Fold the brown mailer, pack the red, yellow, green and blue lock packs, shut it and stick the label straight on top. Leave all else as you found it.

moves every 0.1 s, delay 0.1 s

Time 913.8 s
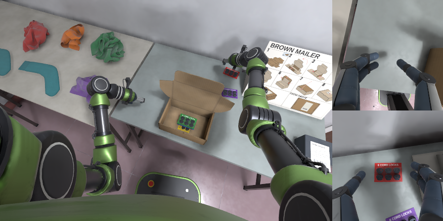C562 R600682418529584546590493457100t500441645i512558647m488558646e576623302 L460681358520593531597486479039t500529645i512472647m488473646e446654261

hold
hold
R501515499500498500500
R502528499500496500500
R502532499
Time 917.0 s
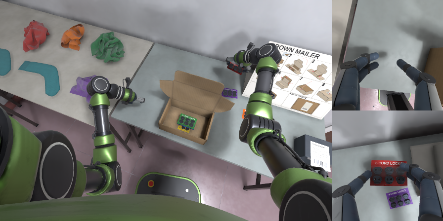C562 R596668408511590543592508461070t500455645i512535646m488550647e578629296 L460681358520593531597486479039t500529645i512472647m488473646e446654262

R490449457491506515500t500511500i500499500m500480499
R494463450488510513500
R499479444486514510500t500513499m500480499
R505498440487516506500i500499500
R510514439489516502500m500479499
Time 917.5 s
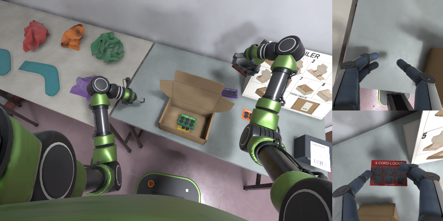C562 R594651387498595530584518448069t500455645i512534646m488550646e579634289 L460681358520593531597486479039t500529645i512472647m488473646e446654262

R513526439490515500500m500482499
R514531439491514499500t500512499m500483499
R514532440492514498500t500511499i500501499
R513531440492513497500i500501500m500484500
R507526439493511497500t500510500
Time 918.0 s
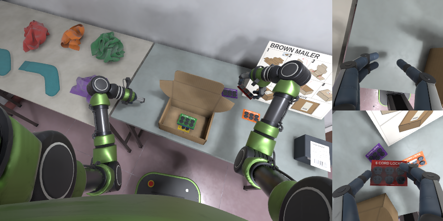C562 R599663361503598517570510429069t500456645i512534646m488550646e575645272 L460681358520593531597486479039t500529645i512472647m488473646e446654262

R498518438495506497500m500483499
R487510437498501497500m500480499
R478503437500496497500t500512499i500499500m500479499
R472499436501493497500t500513499i500498500m500479499
R470496436501492497500
